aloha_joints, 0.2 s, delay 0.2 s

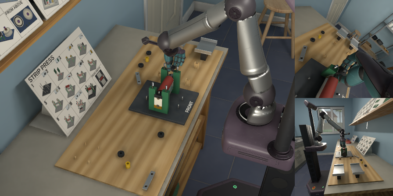R joints 1 20 -8 111 -46 52 111, 461 -165 165, 1 -1 -100, 2 -100 2, 23, tips 15 29 124, 21 67 125, 4 66 125, -13 62 121, -27 63 109. Torso joints 654. Base. Camera 15 1202 1237, 28 -70 -66, -93 -38 0
[0.011, 0.348, -0.139, 1.936, -0.799, 0.911, 1.941, 0.24, 0.015, 0.029, 0.124, 0.021, 0.067, 0.125, 0.004, 0.066, 0.125, -0.013, 0.062, 0.121, -0.027, 0.063, 0.109, 0.654, 0.000, 0.000, 0.000]

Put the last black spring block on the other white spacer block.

[0.008, 0.363, -0.141, 1.937, -0.805, 0.899, 1.956, 0.08, 0.015, 0.040, 0.121, 0.020, 0.060, 0.123, 0.004, 0.062, 0.123, -0.013, 0.061, 0.121, -0.027, 0.063, 0.109, 0.654, 0.000, 0.000, 0.000]
